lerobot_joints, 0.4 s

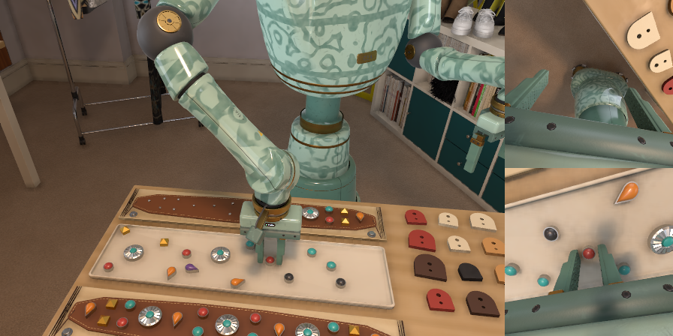R joints 46 57 -89 83 -131 58 56, 362 -387 22, 0 -1 -100, -59 -81 0, 27. L joints 14 -4 -9 93 46 -131 57, 408 172 101, 0 0 -100, 0 -100 0, 110. Torso joints 448. Base. Camera 845 -683 628, -73 39 -57, 48 88 -1
{"right_j1.pos": 45.9, "right_j2.pos": 56.6, "right_j3.pos": -89.1, "right_j4.pos": 82.7, "right_j5.pos": -131.1, "right_j6.pos": 58.1, "right_j7.pos": 56.0, "right_grip.pos": 24, "left_j1.pos": 13.7, "left_j2.pos": -3.6, "left_j3.pos": -9.0, "left_j4.pos": 92.7, "left_j5.pos": 45.8, "left_j6.pos": -131.0, "left_j7.pos": 56.7, "left_grip.pos": 100, "t1.pos": 448.0, "forward.pos": 0.0, "left.pos": 0.0, "turn_left.pos": 0.0}

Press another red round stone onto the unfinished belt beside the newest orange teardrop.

{"right_j1.pos": 45.9, "right_j2.pos": 56.5, "right_j3.pos": -89.1, "right_j4.pos": 82.5, "right_j5.pos": -131.1, "right_j6.pos": 58.1, "right_j7.pos": 55.9, "right_grip.pos": 0, "left_j1.pos": 13.7, "left_j2.pos": -3.5, "left_j3.pos": -9.0, "left_j4.pos": 92.7, "left_j5.pos": 45.8, "left_j6.pos": -131.0, "left_j7.pos": 56.7, "left_grip.pos": 100, "t1.pos": 448.0, "forward.pos": 0.0, "left.pos": 0.0, "turn_left.pos": 0.0}
